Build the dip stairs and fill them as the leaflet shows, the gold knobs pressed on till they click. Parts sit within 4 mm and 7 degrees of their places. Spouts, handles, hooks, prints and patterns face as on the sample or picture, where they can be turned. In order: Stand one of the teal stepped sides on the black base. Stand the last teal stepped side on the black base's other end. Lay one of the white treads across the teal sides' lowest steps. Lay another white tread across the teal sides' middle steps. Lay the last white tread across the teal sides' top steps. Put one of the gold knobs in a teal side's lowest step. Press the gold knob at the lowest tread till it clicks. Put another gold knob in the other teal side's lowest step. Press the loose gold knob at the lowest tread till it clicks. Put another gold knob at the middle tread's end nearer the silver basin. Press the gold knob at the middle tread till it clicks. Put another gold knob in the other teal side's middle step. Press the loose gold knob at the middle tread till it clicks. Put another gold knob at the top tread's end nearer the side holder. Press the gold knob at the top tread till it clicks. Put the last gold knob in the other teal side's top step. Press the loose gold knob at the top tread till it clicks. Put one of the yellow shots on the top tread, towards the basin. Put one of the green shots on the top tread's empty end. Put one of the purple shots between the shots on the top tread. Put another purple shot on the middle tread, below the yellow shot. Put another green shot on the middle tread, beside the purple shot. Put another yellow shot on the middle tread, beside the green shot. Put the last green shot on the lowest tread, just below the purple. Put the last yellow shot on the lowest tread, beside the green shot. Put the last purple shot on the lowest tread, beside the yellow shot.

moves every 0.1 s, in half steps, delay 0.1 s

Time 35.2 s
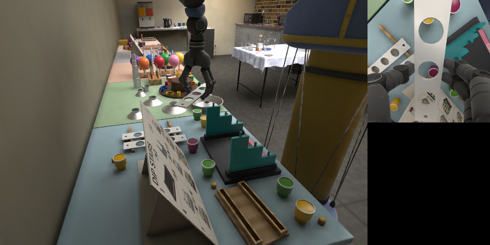C528 R514576458501600501589500455049t500463676i515535678m485535678e481447552

R600488447501462498500
R602488445501462498500
R602490447501464498500e496500396
R602492447501464498500e502504388
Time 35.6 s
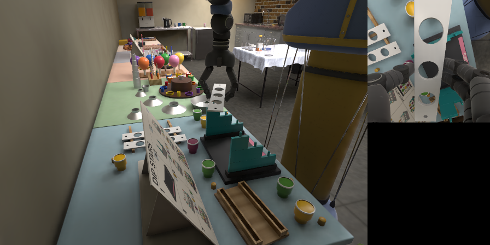C528 R535575447501600502598499482049t500463676i515535678m485535678e478446529

R599504448501462498500e507514385
R597520450501464498500e511524386
R585538455499468498500e517538396
R574560464499474498500e516556413
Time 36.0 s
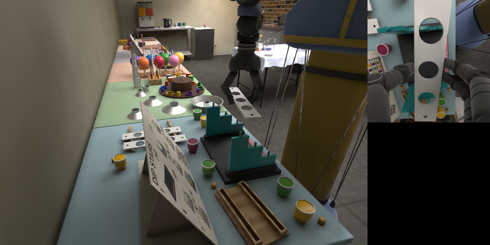C528 R555577437502600503600498508049t500463676i515535678m485535678e480448502

R556576473499480498500
R537584482498486499500
R519588491
R511582497500498500500e506564495
